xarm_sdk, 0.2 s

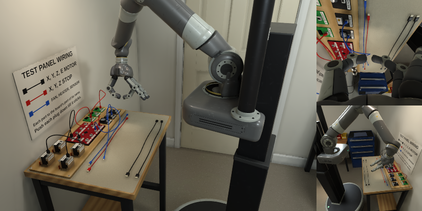R 561 -15 155, -12 28 -95, -96 -29 4, 11, tips 0 -18 157, 30 124 157, 0 16 160, -30 125 157. Base. Camera -155 898 694, 43 -78 -45, -88 -48 -1
arm.set_servo_cartesian([560.6, -15.3, 155.1, 177.8, 17.6, -74.0])
arm.set_gripper_position(60)
arm.move_thumb(0.0, -18.2, 157.4)
arm.move_index(30.3, 124.4, 157.3)
arm.move_middle(0.0, 15.9, 160.2)
arm.move_ring(-30.3, 124.7, 156.9)
base.move(0.0, 0.0, 0.0)

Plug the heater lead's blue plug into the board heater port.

arm.set_servo_cartesian([544.9, 30.2, 149.1, 176.6, 19.9, -71.9])
arm.set_gripper_position(61)
arm.move_thumb(0.0, -18.2, 157.5)
arm.move_index(30.3, 124.5, 157.6)
arm.move_middle(0.0, 16.0, 160.1)
arm.move_ring(-30.3, 125.3, 156.9)
